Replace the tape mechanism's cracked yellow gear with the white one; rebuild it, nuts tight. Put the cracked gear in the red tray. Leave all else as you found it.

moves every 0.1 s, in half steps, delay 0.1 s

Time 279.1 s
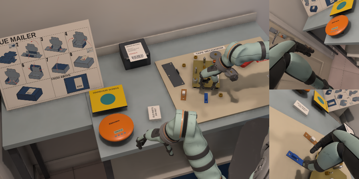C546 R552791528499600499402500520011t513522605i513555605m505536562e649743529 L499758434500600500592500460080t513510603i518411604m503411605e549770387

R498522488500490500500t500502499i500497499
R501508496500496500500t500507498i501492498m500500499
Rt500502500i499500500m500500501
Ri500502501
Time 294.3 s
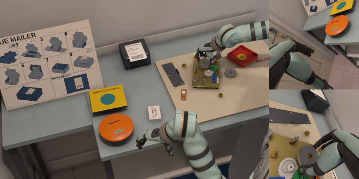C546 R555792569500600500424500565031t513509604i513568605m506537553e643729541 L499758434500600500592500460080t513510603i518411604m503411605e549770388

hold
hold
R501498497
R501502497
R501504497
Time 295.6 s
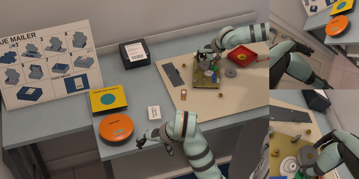C546 R555794569500600500424500565032t513509604i512568605m506537553e643730540 L499758434500600500592500460080t513510603i518411604m503411605e550770388

Rt500498500i500502500
Rt500498500i500502500
Rt500495500i500505500m500500501
Rt500496500m500499505
Rm500500505
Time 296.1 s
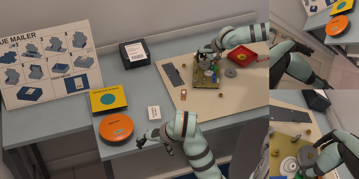C546 R555794569500600500424500565038t513505605i512573605m506537554e643730540 L499758434500600500592500460080t513510603i518411604m503411605e549770388

Rt500499500m500500505
Rm500500505
R501490497
R501484497
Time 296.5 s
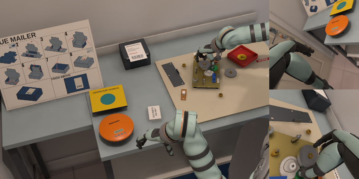C546 R555794569500600500424500565040t513503604i512575605m506537561e643730541 L499758434500600500592500460080t513510603i518411604m503411605e549770388

R505480496500504500500
R513478494500510500500
R528480489501516502500
R544484485500520500500
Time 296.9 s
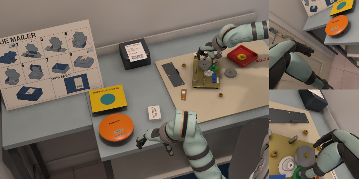C546 R557790569500600500428500569040t513503605i512575605m506537562e644728541 L499758434500600500592500460080t513510603i518411604m503411605e549770388

R557488481500526500500
R566492476500532500500
R570498475502534499500
R568504477502532499500
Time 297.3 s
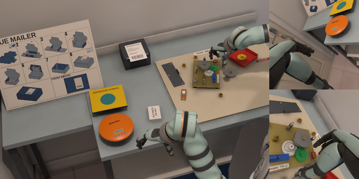C546 R570789564500600500444500583040t513503605i512575605m506537562e654727537 L499758434500600500592500460080t513510603i518411604m503411605e550770388

R561516480499530498500
R547524482499526498500
R528524489500520500500
R513520494500514500500
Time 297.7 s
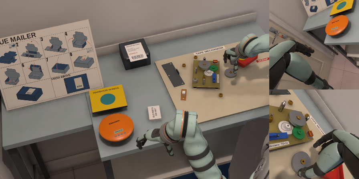C546 R581793561500600500463500593040t513503605i512575605m506537562e662730529 L499758434500600500592500460080t513510603i518411604m503411605e549770388

R503512497
R501502497
hold
hold
R500510500502502499500
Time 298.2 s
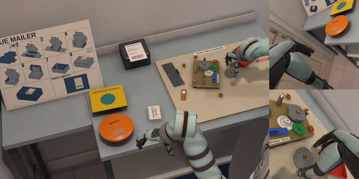C546 R582796560500600500467500594040t513503605i512575605m506537562e662733527 L499758434500600500592500460080t513510603i518411604m503411605e549770388

R498524501
R498524501
R499516498
R499506498
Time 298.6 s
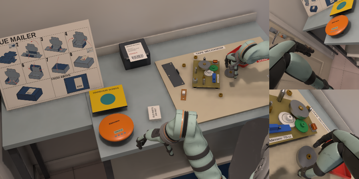C546 R582800561500600500468500595040t513503605i512575605m506537562e661736526 L499758434500600500592500460080t513510603i518411604m503411605e549770388

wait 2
Rt499502500i500498500
R501498497t499505500i500496500
Rt500505500
Ri500495500
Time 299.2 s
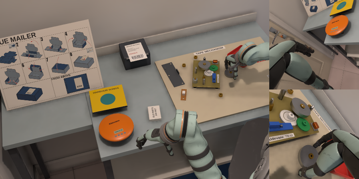C546 R582801561500600500467500595038t512504604i512573605m506537562e661737526 L499758434500600500592500460080t513510603i518411604m503411605e549770388

Rt500504500i500495500
Rt500504500
Rt500504500i500495500
R501498497t500504500
Rt500504500i500499500
Ri501497500
Rt500507500i501492500m500500498
Rt501511499i502488499m500500497
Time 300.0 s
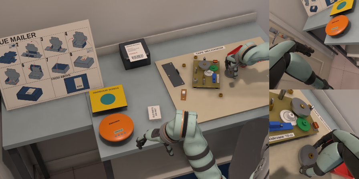C546 R582801561500600500467500595032t513509604i512570605m506537562e661737526 L499758434500600500592500460080t513510603i518411604m503411605e549770388

Ri501488499
Rt501511499i501488499m500500497
R501496497t501512499i501488499m500500497
R501492497
R499484498m500500497
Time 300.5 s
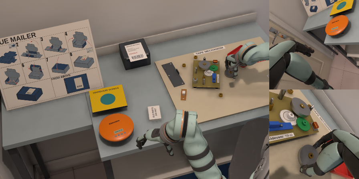C546 R582801561500600500467500595030t513510604i513568605m506537558e661737526 L499758434500600500592500460080t513510603i518411604m503411605e549770388

R497474499
R497466497e502480512
R489452493m500500498
R473444490
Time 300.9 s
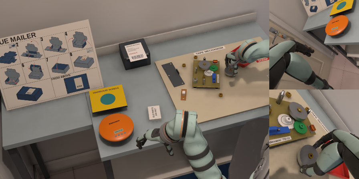C546 R582797561500600501467500595030t513510604i513568606m506537555e661735527 L499758434500600500592500460080t513510603i518411604m503411605e549770388

R448450484
R427460478m500501499
R413476474
R411492475
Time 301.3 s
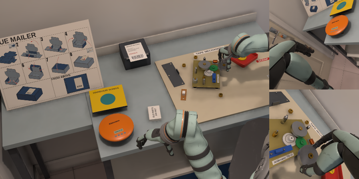C546 R571787558500600501468500595030t513510605i513568606m506537553e654737531 L499758434500600500592500460080t513510603i518411604m503411605e549770387

R425502477
R443508481
R466514488
R485516492
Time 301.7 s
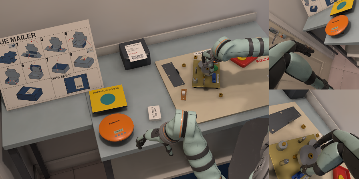C546 R555788553501600500468500595031t513510605i513568606m506538553e637746532 L499758434500600500592500460080t513510603i518411604m503411605e549770387

R496508495
hold
hold
R502498499
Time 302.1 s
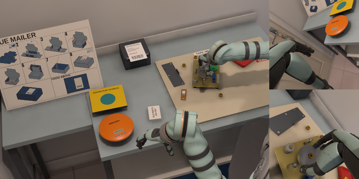C546 R552791553500600500467500595031t513510605i513568606m506538553e635748532 L499758434500600500592500460080t513510603i518411604m503411605e550770387

R502502499
Re504494505
hold
hold
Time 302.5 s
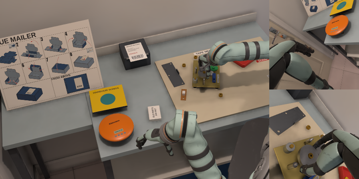C546 R553791553500600501467500595031t513510605i513568606m506538553e635748532 L499758434500600500592500460080t513510603i518411604m503411605e549770387

hold
R501496497499500503500
R503498495
R503498497
R501500497
